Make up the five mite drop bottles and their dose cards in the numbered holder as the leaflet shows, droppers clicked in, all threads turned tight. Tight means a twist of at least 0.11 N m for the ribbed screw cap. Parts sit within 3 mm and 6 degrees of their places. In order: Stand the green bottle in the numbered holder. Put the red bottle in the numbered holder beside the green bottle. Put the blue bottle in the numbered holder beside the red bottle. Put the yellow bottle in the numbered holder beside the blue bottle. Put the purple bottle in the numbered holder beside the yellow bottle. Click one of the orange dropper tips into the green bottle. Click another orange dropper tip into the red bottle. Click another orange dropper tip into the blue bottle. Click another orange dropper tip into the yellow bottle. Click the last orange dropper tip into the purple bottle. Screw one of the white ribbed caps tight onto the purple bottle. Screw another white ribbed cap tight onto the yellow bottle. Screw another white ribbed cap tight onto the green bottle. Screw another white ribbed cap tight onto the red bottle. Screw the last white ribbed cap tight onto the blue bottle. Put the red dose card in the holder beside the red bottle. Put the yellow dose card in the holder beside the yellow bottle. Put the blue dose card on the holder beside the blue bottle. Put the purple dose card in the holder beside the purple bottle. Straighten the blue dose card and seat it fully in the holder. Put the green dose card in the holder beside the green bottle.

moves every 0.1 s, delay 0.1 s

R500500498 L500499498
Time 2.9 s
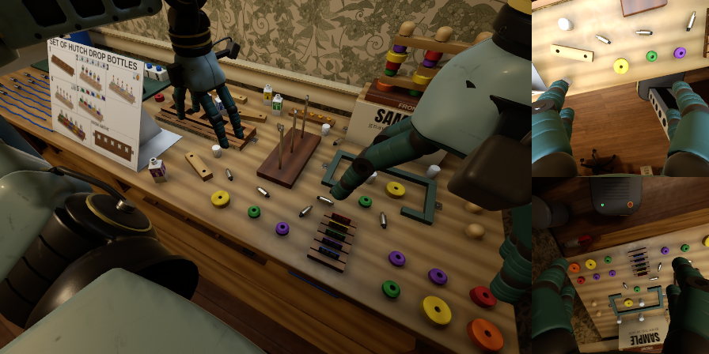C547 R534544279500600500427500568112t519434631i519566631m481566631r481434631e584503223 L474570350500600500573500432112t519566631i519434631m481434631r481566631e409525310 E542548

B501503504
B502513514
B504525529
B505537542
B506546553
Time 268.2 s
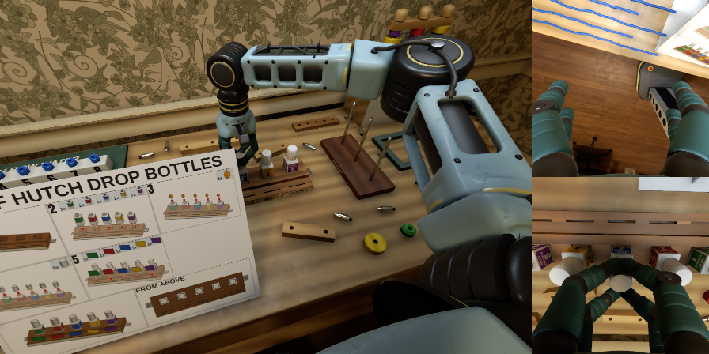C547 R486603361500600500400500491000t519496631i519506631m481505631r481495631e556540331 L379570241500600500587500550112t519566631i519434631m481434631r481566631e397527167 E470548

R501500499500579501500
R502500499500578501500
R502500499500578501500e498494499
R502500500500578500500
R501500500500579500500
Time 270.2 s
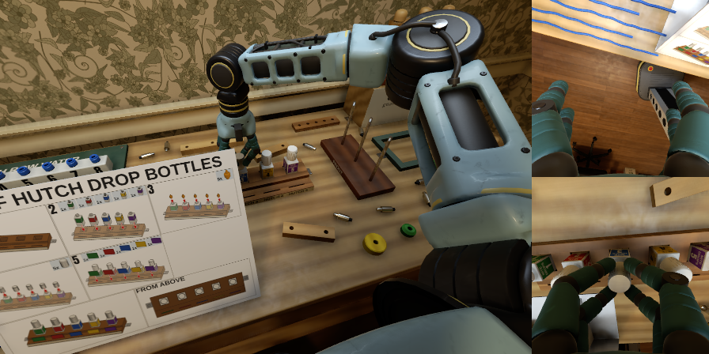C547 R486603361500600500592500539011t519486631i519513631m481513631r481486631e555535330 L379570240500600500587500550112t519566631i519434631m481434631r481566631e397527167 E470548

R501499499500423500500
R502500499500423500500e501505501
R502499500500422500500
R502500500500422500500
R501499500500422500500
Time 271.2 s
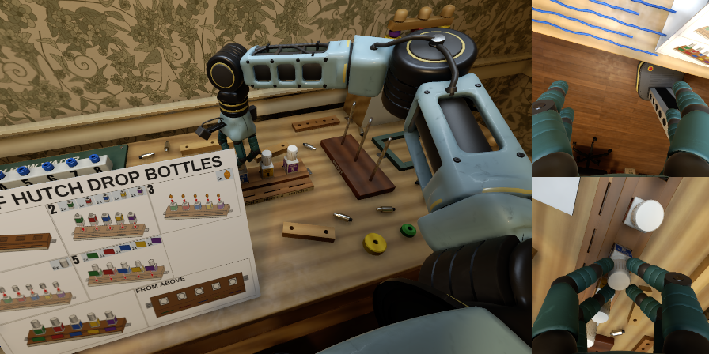C547 R486603361500600500422500562013t519485631i519514631m481514631r481485631e556539331 L379570240500600500587500550112t519566631i519434631m481434631r481566631e397527167 E470548

R501500500500422500500
R501500500500423500500e499504501
R501500500500423500500
R501499499500423500500
R501499499500423500500e499505501
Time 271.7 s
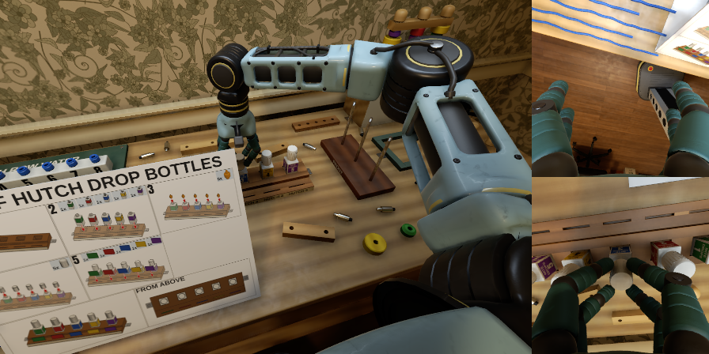C547 R486603361500600500407500464013t519485631i519514631m481514631r481485631e556541332 L379570240500600500587500550112t519566631i519434631m481434631r481566631e397527167 E470548

R501499499500423500500
R501500500501422500500e500502500
R501499499501422500500
R501500499501422500500
R501499499500423500500e498503501
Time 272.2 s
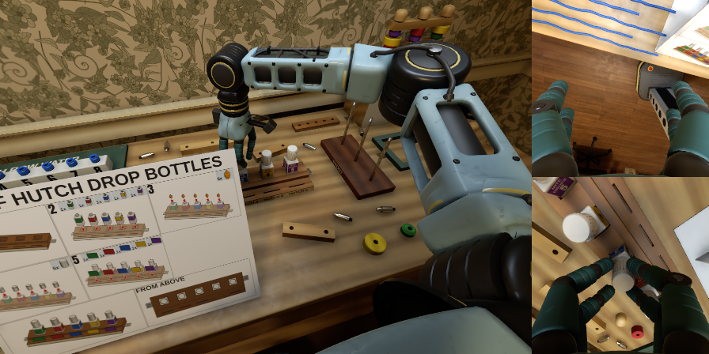C547 R486603361500600500484500401013t519485631i519514631m481514631r481485631e557543332 L379570240500600500587500550112t519566631i519434631m481434631r481566631e397527167 E470548

R501500500500423500500t500506500i500495500m500494500r500505500
R501500500500423500500
R501500499501426500500t500506500i500495500m500494500e501503500
R502500499501445500500t500506500i500495500m500494500r500505500
Ri500495500m500495500r500505500
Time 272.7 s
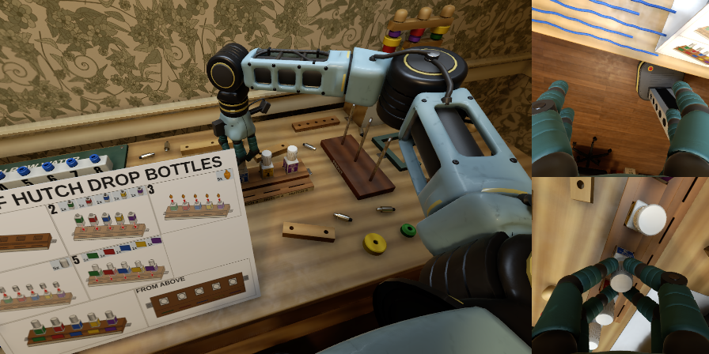C547 R486603361500600500575500434002t519492631i519510631m481508631r481490631e557544332 L379570240500600500587500550112t519566631i519434631m481434631r481566631e397527167 E470548

R501499499500486500500t500501500i500495500r500505500
Rt500503498i500496498m500495498r500503498
Rt500510495i500486493m500486493r500513494
Rt500516492i500479488m500478487r500520488
Rt500516492i500477487m500477486r500522488
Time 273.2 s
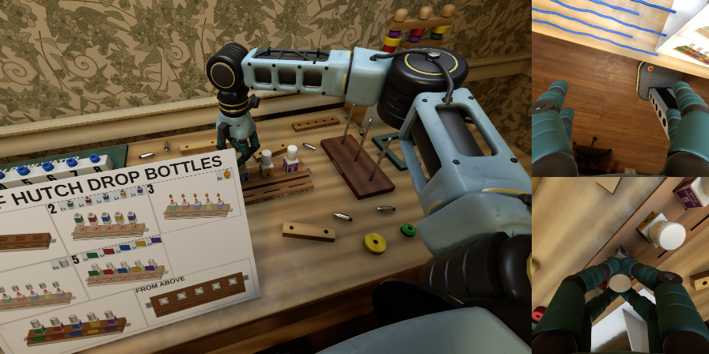C547 R486603361500600500587500450000t519495631i519507631m481505631r481493631e557544332 L379570240500600500587500550112t519566631i519434631m481434631r481566631e397527167 E470548

hold
R501499500500504500500
R501499500500524500500
R501500499500546500500e498498500
R501500499500565500500
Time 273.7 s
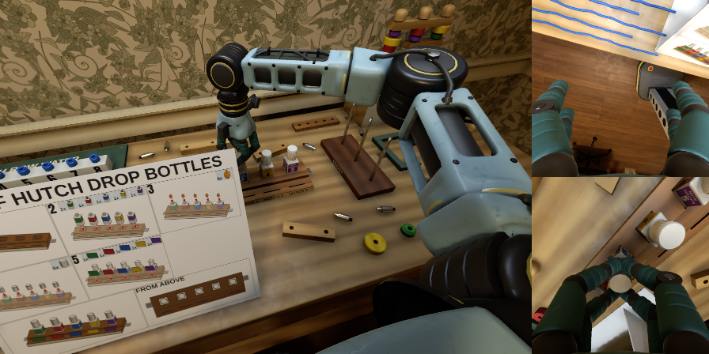C547 R486603361500600500581500441000t519496631i519506631m481504631r481494630e557544332 L379570240500600500587500550112t519566631i519434631m481434631r481566631e397527167 E470548

R501500499500573500500
R501499499500577500500e500496499
R501499500500578500500
R501499500500578500500e498494499
R501500500500578500500
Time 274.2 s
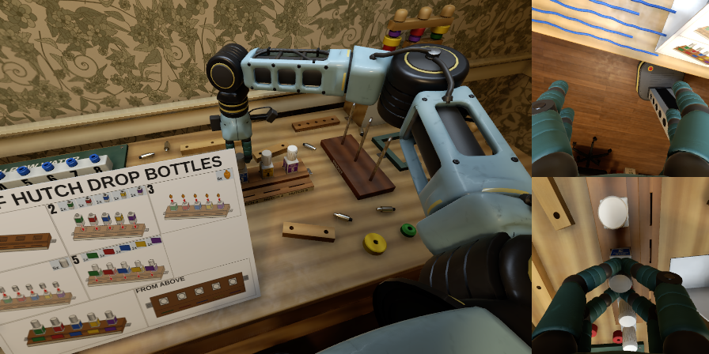C547 R486603361500600500496500400000t519496631i519506631m481504631r481494630e556543332 L379570240500600500587500550112t519566631i519434631m481434631r481566631e397527167 E470548

R501500499500578500500
R501500499500578501500e500495499
R501499499500578501500
R501499500500578500500
R501500500499578500500e498495499
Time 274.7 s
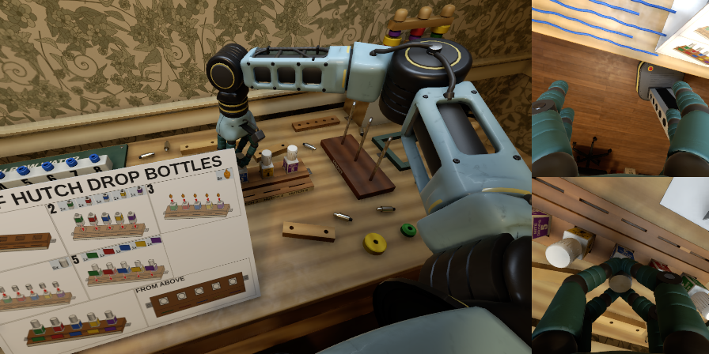C547 R486603361500600500412500453000t519496631i519506631m481504631r481494630e556541332 L379570240500600500587500550112t519566631i519434631m481434631r481566631e397527167 E470548

R501500500499578500500
R501500499500578500500
R501499499500578500500e499495499
R501499499500578500500
R502499500500578500500e498493499
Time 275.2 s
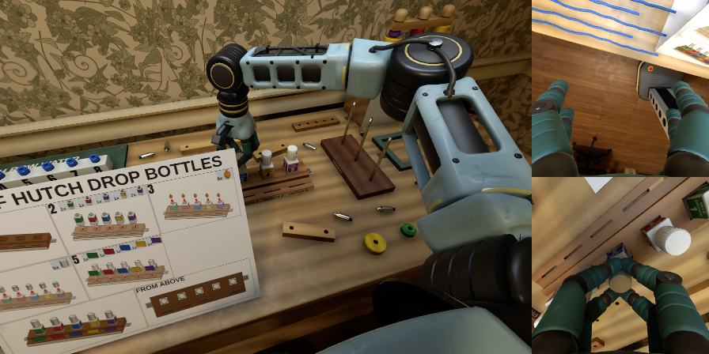C547 R486604361500600500415500553000t519496631i519506631m481504631r481494630e556539331 L379570240500600500587500550112t519566631i519434631m481434631r481566631e397527167 E470548

R502500500500578500500
R501500500500578500500
R501500499500578500500e497495499
R501500499500578500500
R501499499500579500500e497492498
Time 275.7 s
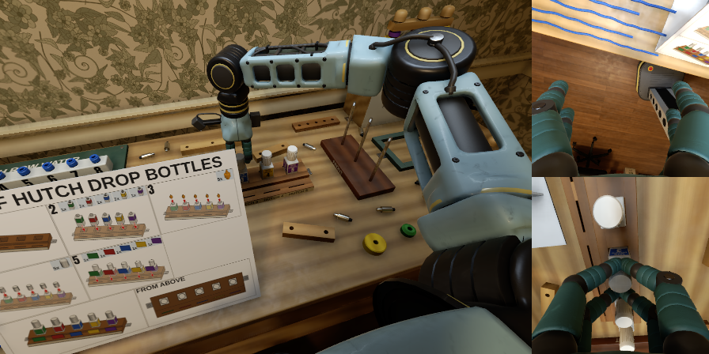C547 R486604361500600500503500600000t519496631i519506631m481504631r481494630e555537331 L379570240500600500587500550112t519566631i519434631m481434631r481566631e397527167 E470548

R501499499500579500500
R501499499500578500500
R501499499500578500500e497492498
R501499499500578500500
R501500500500574500500m500478487
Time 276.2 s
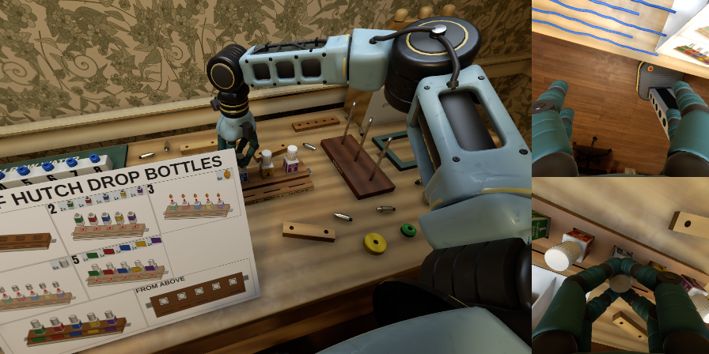C547 R486604361500600500588501547000t519496631i519506631m481504631r481494630e555534330 L379570240500600500587500550112t519566631i519434631m481434631r481566631e397527167 E470548

R501500500500553500500t499509495i500485491m500485491r500514492
R501499500500525500500t499498499i500498497m500499497r500502498
R501499499500487500500t500491500i500507500m500509500r500493500e498499500
R501499499500456500500t500491501i500508501m500510501r500492501
R502499499500436500500t500492501i500507501m500508501
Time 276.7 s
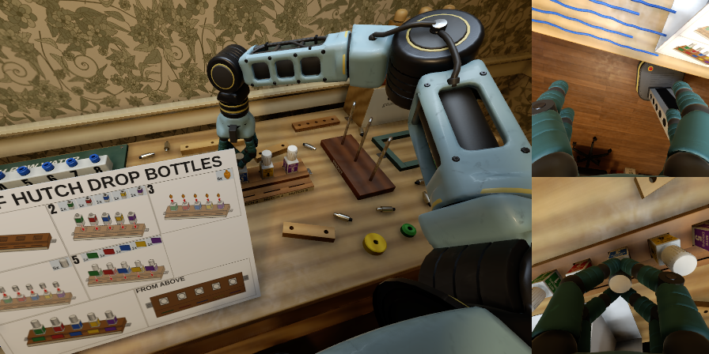C547 R486604361499600500600501504002t519491630i519509630m481508630r481491630e554534330 L379570240500600500587500550112t519566631i519434631m481434631r481566631e397527167 E470548

R502500499500427500500r500495501e501507502
R502500500501424500500r500498500
R501500500501423500500
R501500500500423500500t500501500e501506501
R501499500500423500500
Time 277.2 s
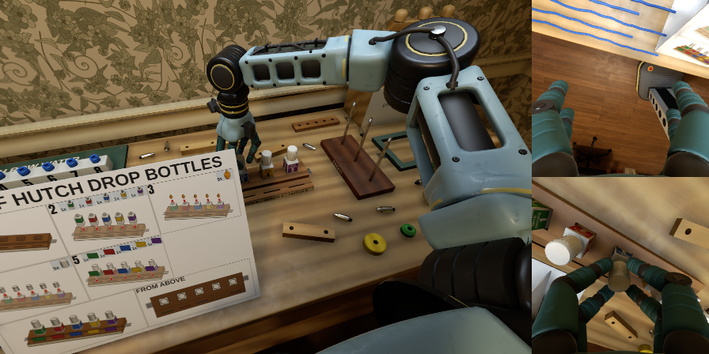C547 R486604361500600500553500585013t519485631i519514631m481515631r481485631e555537331 L379570240500600500587500550112t519566631i519434631m481434631r481566631e397527167 E470548

R501499499500423500500
R501499499500422501500e502506501
R501499499500422501500
R501500500500422500500
R501500500500423500500e499505501
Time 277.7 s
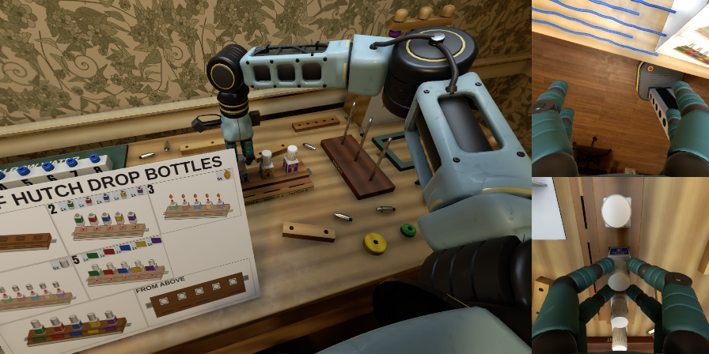C547 R486604361500600500453500589012t519486631i519515631m481515631r481485631e556539331 L379570240500600500587500550112t519566631i519434631m481434631r481566631e397527167 E470548

R501500500500423500500
R501499499500423500500
R501500499500422500500e499504501
R501499499500422500500
R501499499500422500500
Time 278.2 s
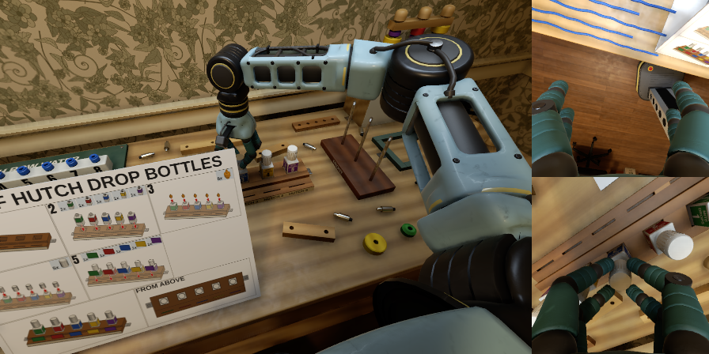C547 R486604361500600500400500505012t519486631i519515631m481515631r481485631e556541331 L379570240500600500587500550112t519566631i519434631m481434631r481566631e397527167 E470548

R501499499500423500500e499505501
R501500500500423501500
R502500500501423501500e499502501
R502500500501423501500
R501499499501422500500
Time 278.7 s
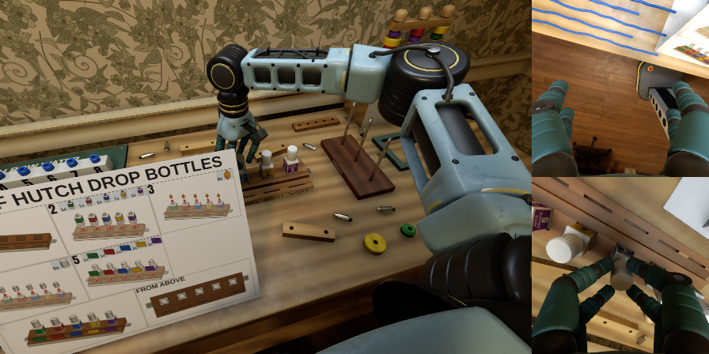C547 R486604361500600500445499416012t519486631i519515631m481515631r481485631e557542332 L379570240500600500587500550112t519566631i519434631m481434631r481566631e397527167 E470548

R501499499500422500500e500503500
R501500499500422500500
R501500499500423500500t500505500i500495500m500495500r500504500
R501499499501423500500e498503501
R501499499501427500500t500505500i500495500m500495500r500504500
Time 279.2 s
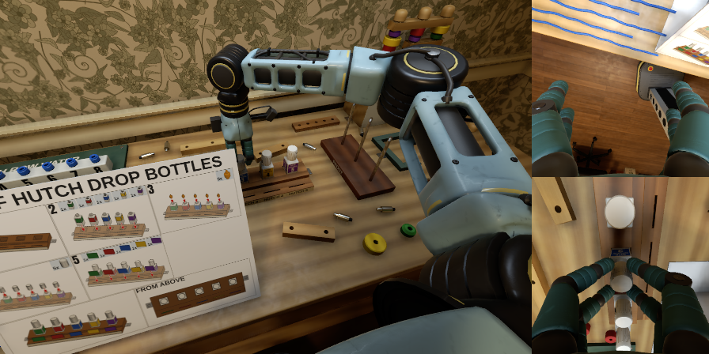C547 R486604361500600499544500410008t519488631i519513631m481513631r481487631e557544332 L379570240500600500587500550112t519566631i519434631m481434631r481566631e397527167 E470548

R501499499500445501500t500505500i500495500m500494500r500505500
Rt500505500i500495500m500495500
Rt500504500i500495500m500495500r500505500
Rm500500499r500505500
R501500500501499500500t500504498i500494497m500494497r500505498
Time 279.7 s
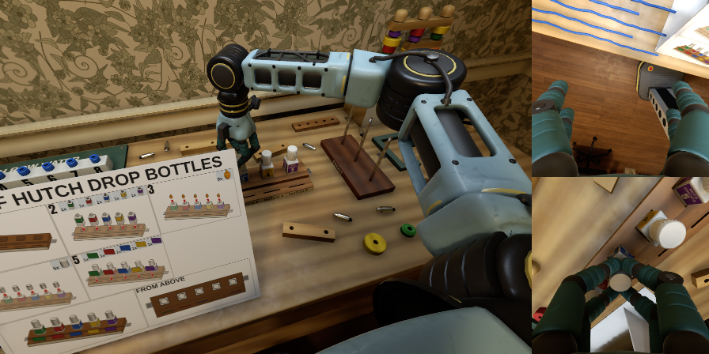C547 R486604361500600499586500449000t519494632i519508632m481507632r481492631e557545332 L379570240500600500587500550112t519566631i519434631m481434631r481566631e397527167 E470548

Rt500510495i500486493m500486493r500512494
Rt500516492i500477487m500477488r500521488
R501499500500504500500t500516492i500477487m500477487r500521488
R502499499500523500500
R502500499500546500500e498497500
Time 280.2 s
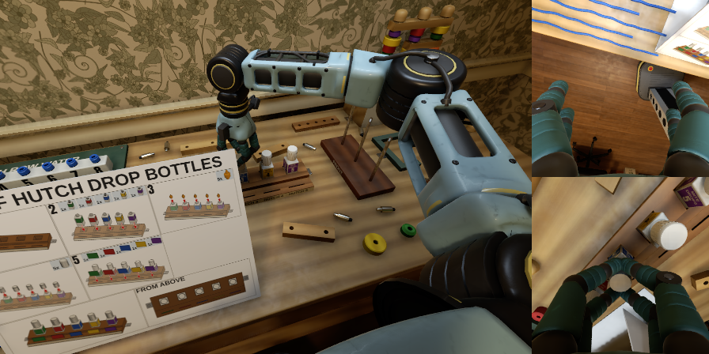C547 R486604361500600500585500448000t519496631i519506631m481505630r481494631e557545332 L379570240500600500587500550112t519566631i519434631m481434631r481566631e397527167 E470548

R502500499500564500500
R501500500500573500500e498494499
R501500499500576500500
R501500500500578500500
R501500500500578500500e497497500
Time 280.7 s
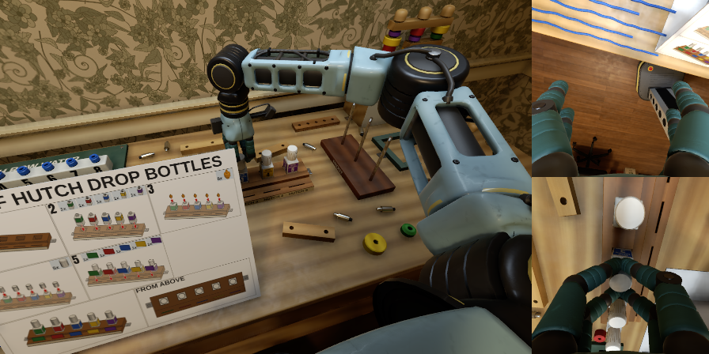C547 R486604361500600500517500401000t519496631i519506631m481505630r481494631e557543332 L379570240500600500587500550112t519566631i519434631m481434631r481566631e397527167 E470548

R501500500500578500500
R501500499500578500500e496495500
R501500499500578500500
R501500499500578500500
R501500500500578501500e499494499
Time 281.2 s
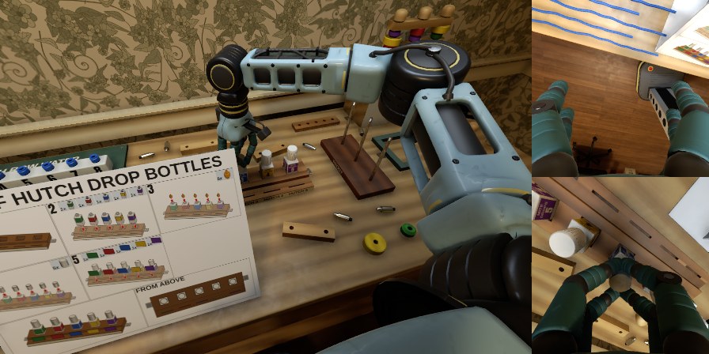C547 R486604361500600500423501436000t519496631i519506631m481505630r481494631e556542332 L379570240500600500587500550112t519566631i519434631m481434631r481566631e397527167 E470548

R501500500500578501500
R501499500500579501500
R501499500500578500500
R502500500500578500500e498495499
R502500499500578500500
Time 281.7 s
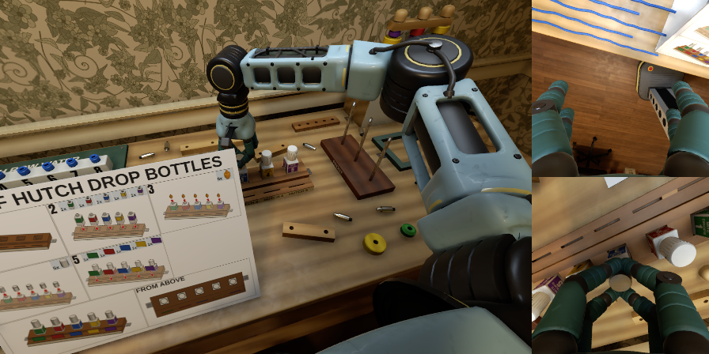C547 R486604361500600500406500534000t519496631i519506631m481505631r481494631e556540331 L379570240500600500587500550112t519566631i519434631m481434631r481566631e397527167 E470548

R501500499500578500500
R501500499500578500500e498495499
R501500500500578500500
R501500500500578500500e498492498
R501500500500578500500
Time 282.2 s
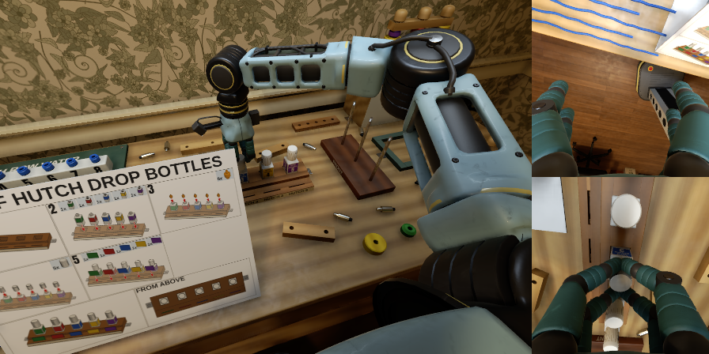C547 R486604361500600500482500598000t519496631i519506631m481505630r481494631e555538331 L379570240500600500587500550112t519566631i519434631m481434631r481566631e397527167 E470548

R501499499501578500500
R501499499501578500500e498493498
R501500499501578500500
R502500500500578500500
R502499500500579500500e497492498
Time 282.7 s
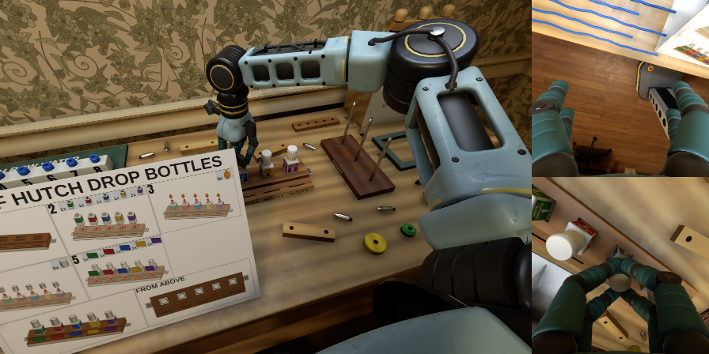C547 R486604361500600500576500565000t519496631i519506631m481505630r481494631e555535330 L379570240500600500587500550112t519566631i519434631m481434631r481566631e397527167 E470548

R501500500500574500500
R501500499500553500500t500508495i500485491m500486492r500513492
R501500499500525500500t500496499i500500497m500501498r500499498
R501499499500488500500t500487500i500510500m500512500r500489500
R501499500500458500500t499487501i500512501m500513501r500489501e500504501
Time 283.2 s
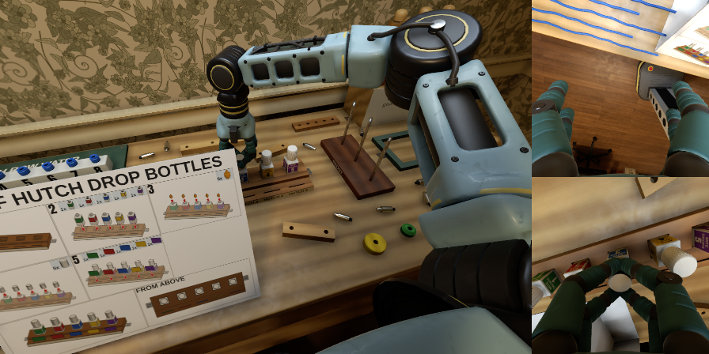C547 R486604361500600500600500496000t519493630i519507630m481506630r481493630e554534330 L379570240500600500587500550112t519566631i519434631m481434631r481566631e397527167 E470548

R501499500500438500500r500490501
R501500499500429500500
R501500499501426501500t500499500i500502500r500498500e503505501
R502500499501425502500
R502500499503426506500
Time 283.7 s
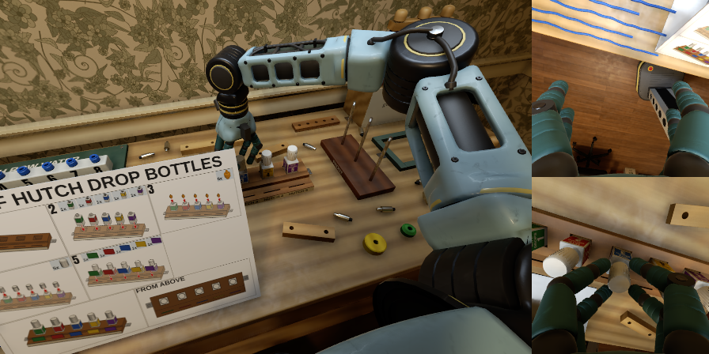C547 R486604361500600500571500571020t518482631i519518631m481518631r481482631e555536331 L379570240500600500587500550112t519566631i519434631m481434631r481566631e397527167 E470548

R503500500504427511500
R503501500502427516500e526515500
R504501501500427518500
R503501502496427518500
R502501502493427517500e499520503
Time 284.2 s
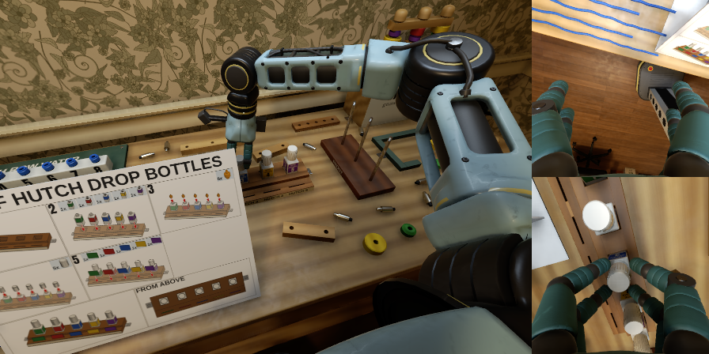C547 R486605361485599496480501598020t518482631i519518631m481518631r481482631e563542331 L379570240500600500587500550112t519566631i519434631m481434631r481566631e397527167 E470548

R501502502490428515500
R499502502487427514500t500505500i500495500m500495500r500504500
R499502501485427511500
R498502500484431508500t500505500i500495500m500495500r500504500e429516501
R498501498487449505500t500505500i500495500m500495500r500504500
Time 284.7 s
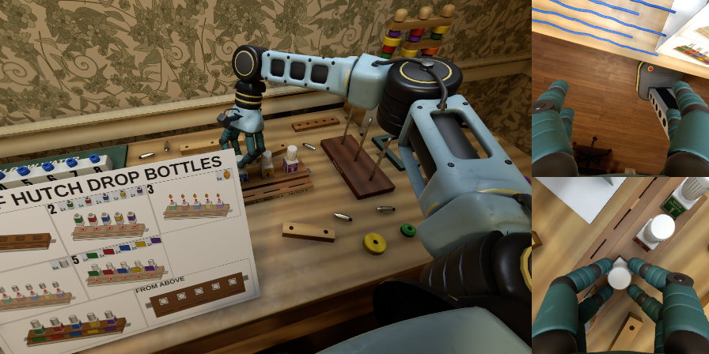C547 R486605362486592464408501538012t518486631i519514631m481514631r481485631e550550333 L379570240500600500587500550112t519566631i519434631m481434631r481566631e397527167 E470548

Rt500505500i500495500m500495500r500504500
R500499497497487501500t500506500i500495500m500495500r500504500
Rt500506500i500495500m500495500r500504501
Rt500506499i500500499m500494499r500499500
Rt500505497i500493497m500493497r500505498
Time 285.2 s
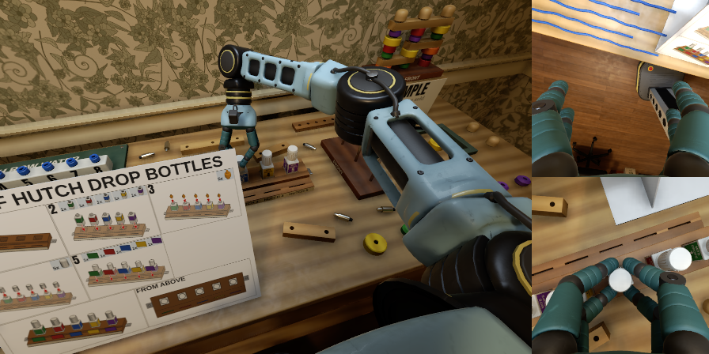C547 R486605361498588453400500504003t519491632i519510632m481510632r481489632e541551332 L379570240500600500587500550112t519566631i519434631m481434631r481566631e397527167 E470548

Rt500510494i500485492m500485492r500513493
R501499499500503500500t500514492i500477488m500477487r500521489
R502499499500518500500t500514492r500521489
R503499498500536500500
R504499498500551500500t499512494e555498501
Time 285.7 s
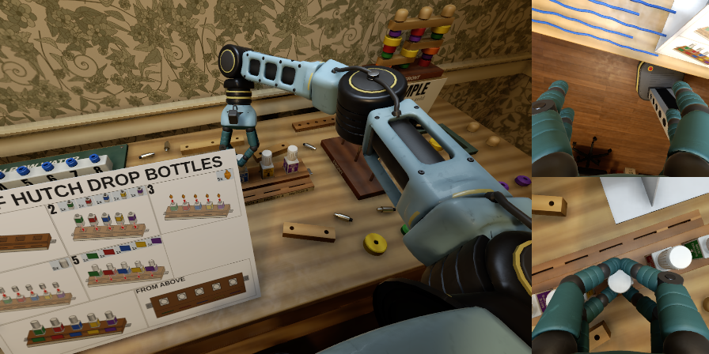C547 R486605361494589454401500512000t519495629i519506630m481509631r481490630e545551332 L379570240500600500587500550112t519566631i519434631m481434631r481566631e398527166 E470548

R505499497500559500500e562496498
R504499497499562501500e563494493
R503499497499563501500e560494489
R502499496499563502500
R501499496499562502500
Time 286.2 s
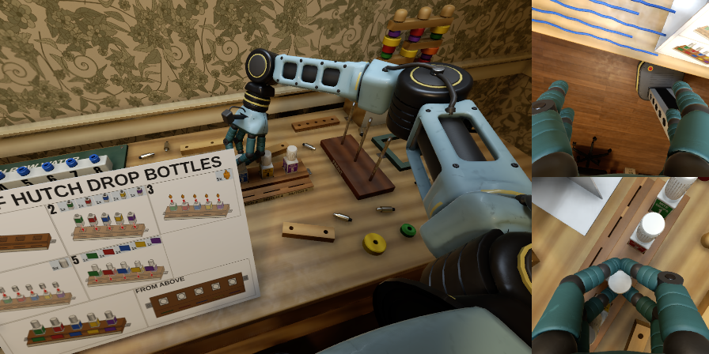C547 R486606362465590473438500578000t519495630i519506630m481508631r481490630e568548330 L379570240500600500587500550112t519566631i519434631m481434631r481566631e397527167 E470548

R501499496499562503500
R500499496499562503500e530490487
R499499496500562503500
R498499496500561503500
R497499497500555503500
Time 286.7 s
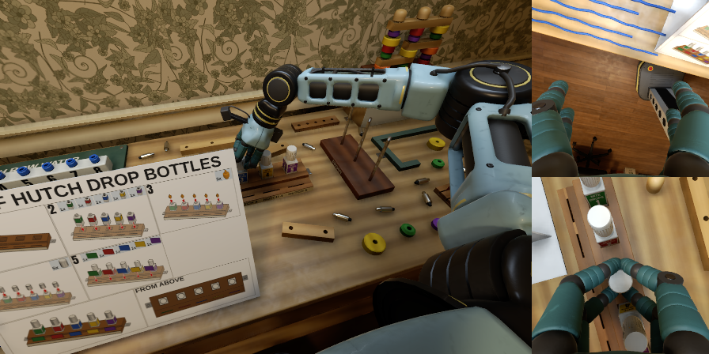C547 R486606362456590508516499599000t519495630i519506630m481508631r481490630e579545326 L379570241500600500587500550112t519566631i519434631m481434631r481566631e396527167 E470548

R497499498501548503500
R497498499501543503500
R496498500502540503500r500519491e487490504
R496497501502540503500
R496497502503538503500
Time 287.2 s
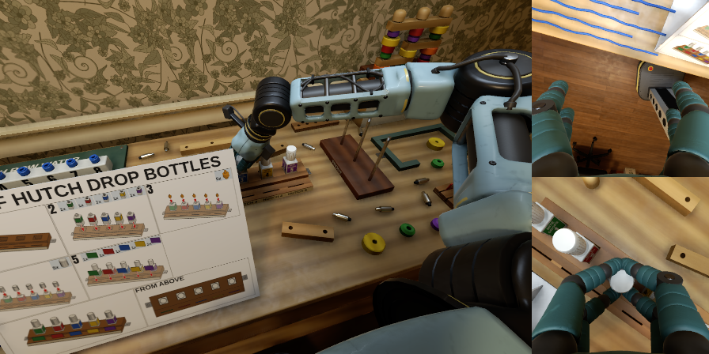C547 R486606361469590531569499572000t520496629i519507631m481509631r481494628e575541327 L379570241500600500587500550112t519566631i519434631m481434631r481566631e396527168 E470548

R496497503503529503500i500480488r500514493
hold
R498496505
hold
Ri500477486r500510495
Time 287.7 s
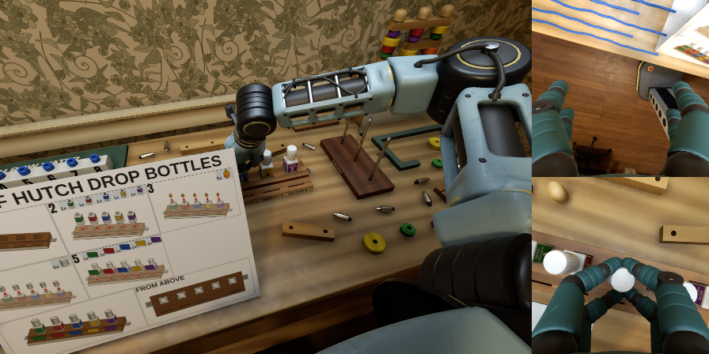C547 R486606360479590538587499550000t520495630i519509632m481508631r481498627e571540329 L379570241500600500587500550112t519566631i519434631m481434631r481566631e397527168 E470548

hold
Rt499509496i500482491m500483492r500508497
Rt500503499i500494497m500494498r500503499
R499495505t500499500i500501500m500501500r500499500
Rt500497499i500502499m500503500r500497500
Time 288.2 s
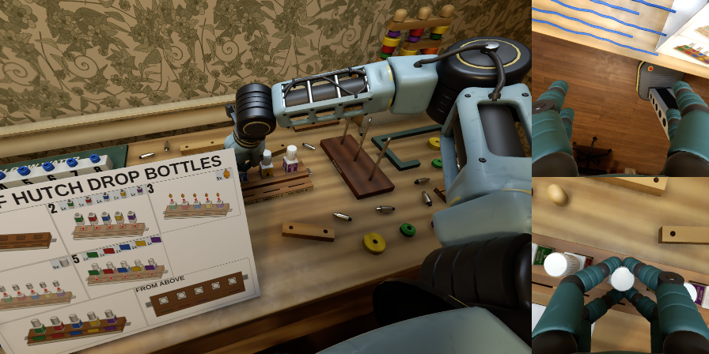C547 R486606361479589539587499549003t521493630i519512633m481509631r481498626e571540328 L379570241500600500587500550112t519566631i519434631m481434631r481566631e397527167 E470548

Rt499496499i500503499m500505500r500494501
Rt499490500i500508498m500508500r500483504
Rt498489501i500508498r500478506
Rt498490500i500505499r500475506
Rt498496500i500501499r500486503
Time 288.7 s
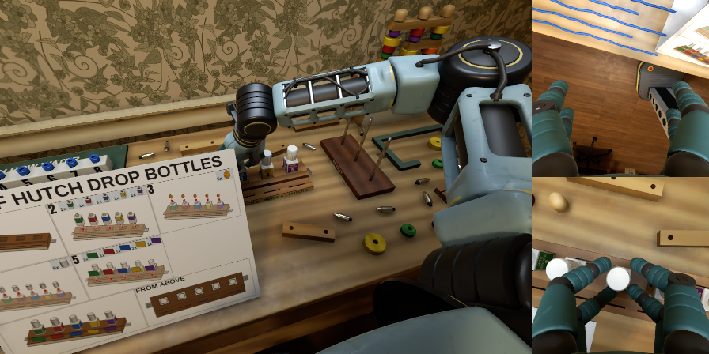C547 R485605361478588541588499548025t519479631i519520631m481518631r481480630e572540328 L379570241500600500587500550112t519566631i519434631m481434631r481566631e397527167 E470548

Rt499501500i500499500r500500501
R501498499t500503500r500506500
R501488499
R505477498500499500500t500504500i500495500m500495500r500505500
R521469491497491498500t500504500r500505500
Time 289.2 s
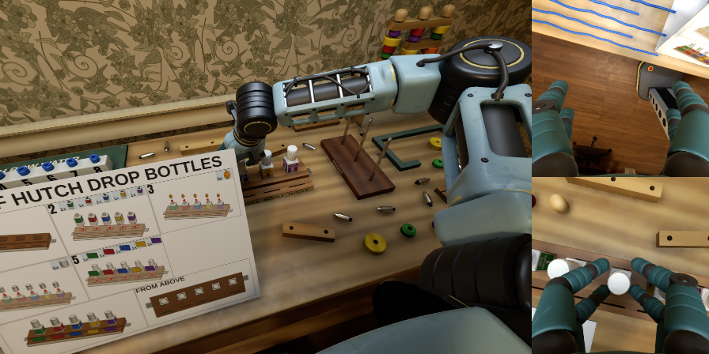C547 R486602361478588542588499548021t518481631i519519631m481518631r481481631e573539328 L379570240500600500587500550112t519566631i519434631m481434631r481566631e397527167 E470548

R542467482495483497500t500504500i500495500r500505500
R563471475493477495500t500504500i500496500r500505500
R578478471493475494500t500503499i500494498m500493497r500506498
R586484470493475494500t500502500i500499500m500499500r500502500
R590488471493476493500t500504499i500493498m500493498r500507498
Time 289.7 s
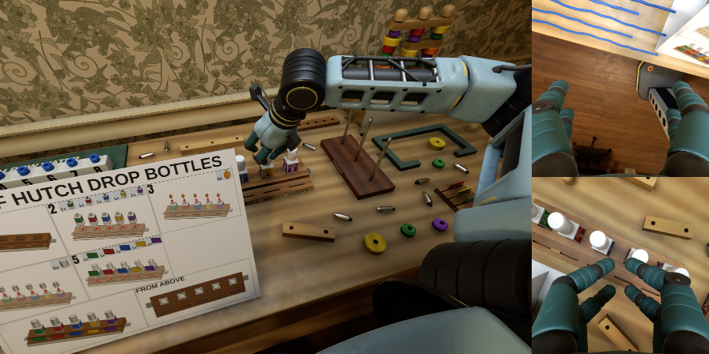C547 R508592353474592529572499569009t518487630i519512630m481511630r481487630e596545315 L379570241500600500587500550112t519566631i519434631m481434631r481566631e397527167 E470548

R591490474493476493500t500498501i500501501m500502501r500499501
R592493477494477492500t500499501r500499501e543546437
R593495481494477492500e530545442
R594497485495477492500e521542446
R595499489495477492500e514532452
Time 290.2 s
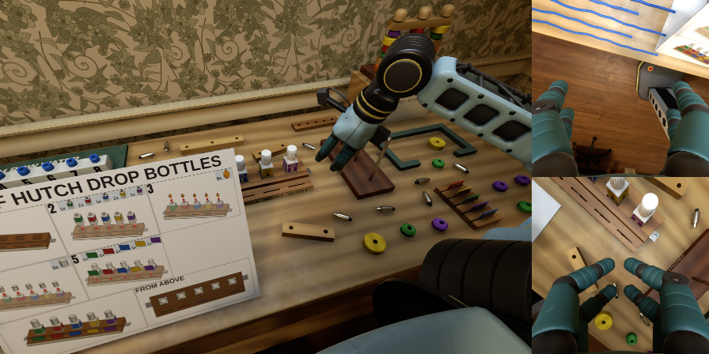C547 R543589344475596515548499588009t518487631i519512631m481512631r481488631e612562291 L379570241500600500587500550112t519566631i519434631m481434631r481566631e397527167 E470548

R596501493495478492500i500501500e512515456
R596503497496478491500e511496461
R596505501497478490500e511481465
R596507505498478490500e509471472
R596510509499478490500e507467479
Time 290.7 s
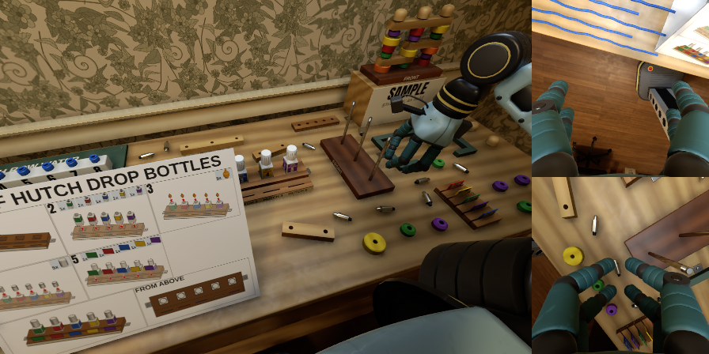C547 R579590343481598504520500598010t518487631i519513631m481512631r481488631e617563275 L379570241500600500587500550112t519566631i519434631m481434631r481566631e396527167 E470548

R594514514499477490500e504473490
R592520517500477490500e501483501
R588529520501476490500e499492510
R582538521501476489500
R567549518502478490500
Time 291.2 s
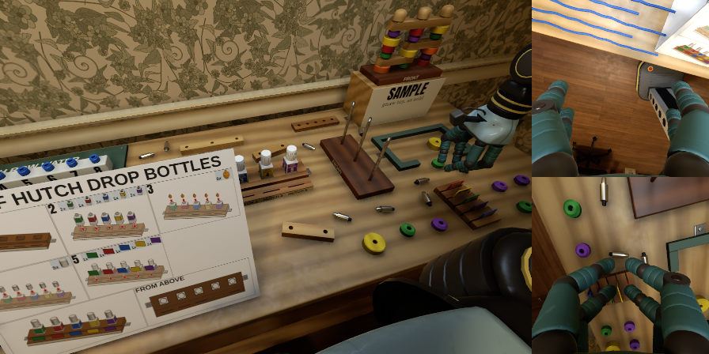C547 R614599350491600500489499599010t518487631i519513631m481513631r481487631e617557275 L379570241500600500587500550112t519566631i519434631m481434631r481566631e396527167 E470548

R550553513502481491500
R530541507502487493500
R516524503
hold
hold
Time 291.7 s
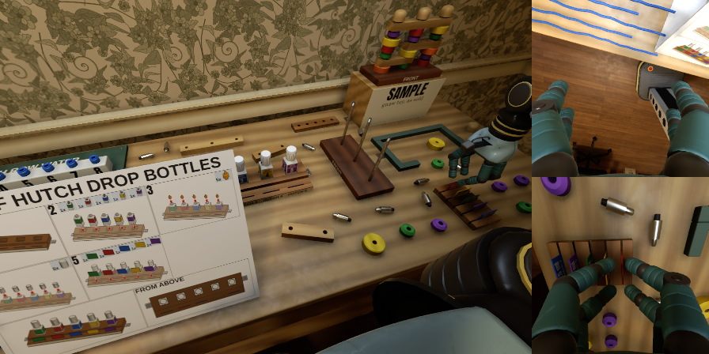C547 R627614353499600500472500596010t518487631i519513631m481513631r481487631e617556278 L379570241500600500587500550112t519566631i519434631m481434631r481566631e396527167 E470548

hold
R500500499
hold
hold
R499499499
R498499499
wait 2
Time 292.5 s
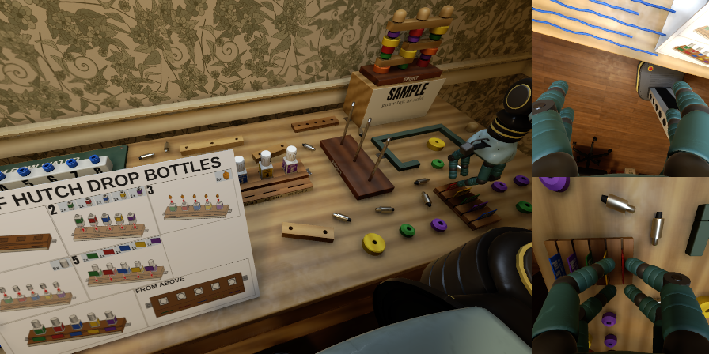C547 R627614353500600500472500596010t518487631i519513631m481513631r481487631e617556277 L379571241500600500587500550112t519566631i519434631m481434631r481566631e396527167 E470548

hold
R500502502500499500500
R500504505499498499500
R500509505
R500513503
